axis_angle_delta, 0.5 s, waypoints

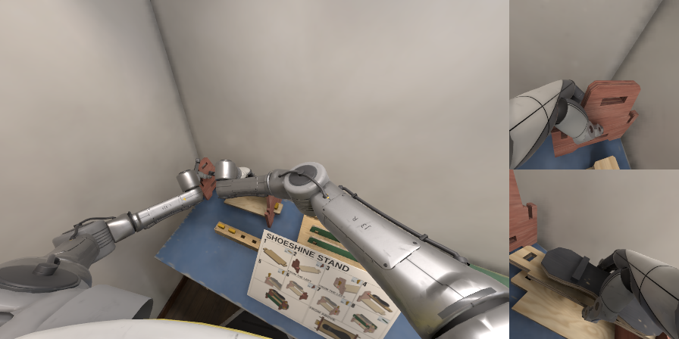R 661 185 135, -3 -14 -99, 97 -23 0, 55, tips 12 12 134, 25 84 136, 6 84 136, -11 85 132. L 697 403 116, 63 -39 -67, -22 -92 32, 10, tips 16 -34 134, 25 -60 136, 7 -61 135, -11 -60 131. Base. Camera 137 21 804, 69 14 -71, 20 -98 0

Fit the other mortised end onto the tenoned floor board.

right position: -0.1 0.0 0.0; gripper: 3.7; thumb: 0.4 3.6 -0.8; index: -0.2 -1.7 -0.4; middle: 0.0 -1.1 -0.3; ring: 0.0 -0.4 -0.1
left position: 0.0 0.0 0.1; rotation: -0.61 -0.80 -0.01 0.1; gripper: 0.0; thumb: 0.0 -2.1 -0.7; index: -0.3 1.2 -0.5; middle: -0.1 0.5 -0.2; ring: 0.0 0.4 -0.2
